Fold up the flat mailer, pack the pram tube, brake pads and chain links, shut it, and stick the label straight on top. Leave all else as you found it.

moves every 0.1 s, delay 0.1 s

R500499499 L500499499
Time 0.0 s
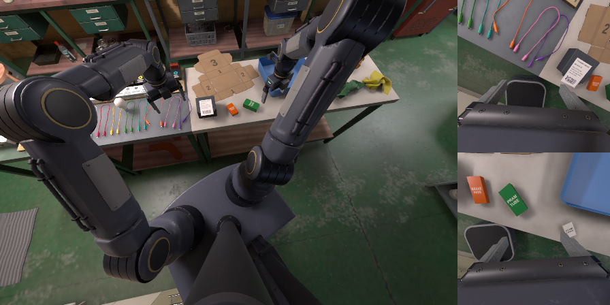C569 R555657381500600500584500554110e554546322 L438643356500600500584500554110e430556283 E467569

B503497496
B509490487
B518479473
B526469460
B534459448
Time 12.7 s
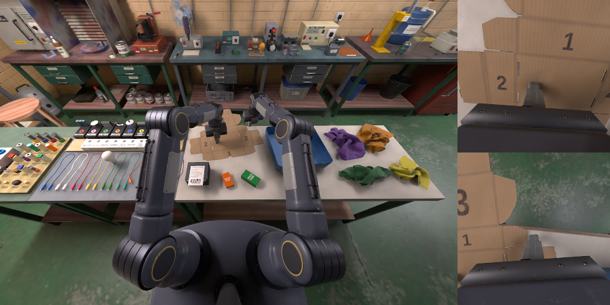C554 R533675424495596527598500519000e552595335 L484678392501600502598499519000e459580328 E500554

R499508500
R497506499
R495503499
R492501498
R492500498
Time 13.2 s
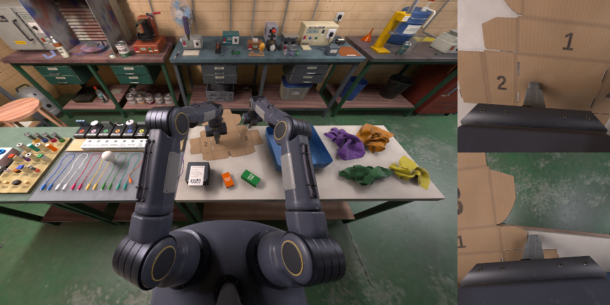C554 R532678424495596527598500519000e551597335 L484678393501600502598499519000e459580328 E500554

R495497499
R494493499500500500500
R493486498
R490481498
R485480497
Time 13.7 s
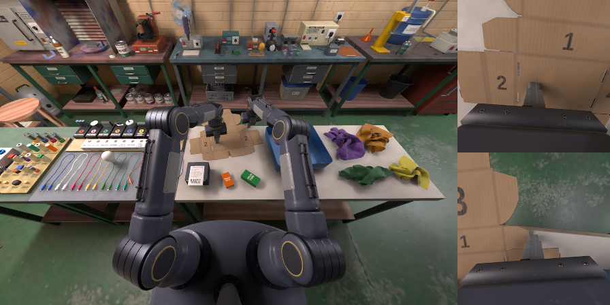C554 R531674423496596528598499518000e549594334 L484678392500600502598499519000e458580328 E500554

R482480496
R480485496
R481493496
R480501496
R481506496
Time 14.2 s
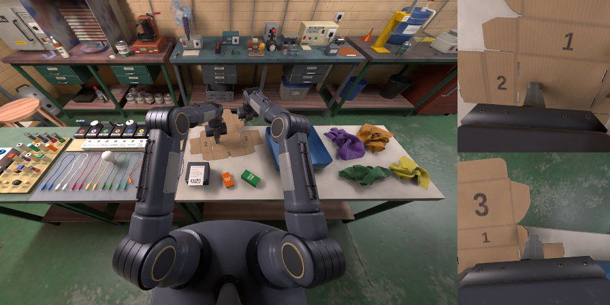C554 R522667422496596527598499519000e546591333 L484678393501600502598499519000e459581329 E500554

R481506496
R480506496
R479508496
R479511496
R485514497
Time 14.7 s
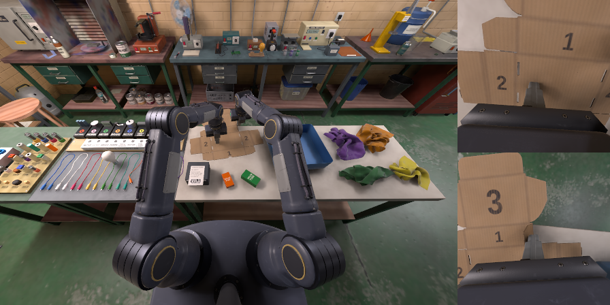C554 R513670420495596527598499519000e540593333 L484678393501600502598499519000e459581328 E500554

R490515498
R495513498
R497511499
R499506499
hold
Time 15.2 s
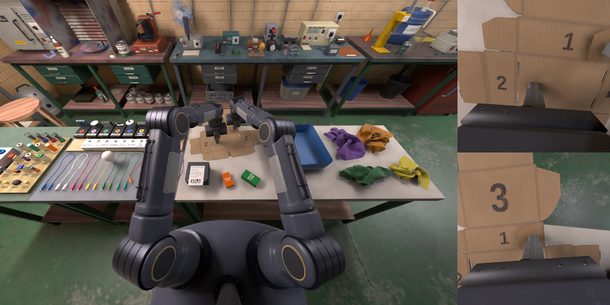C554 R509677419495596527598499519000e538595334 L484678393501600502598499519000e459581329 E500554

hold
R505491501
R512481501
R525477501499500500500
R534483496497500500500
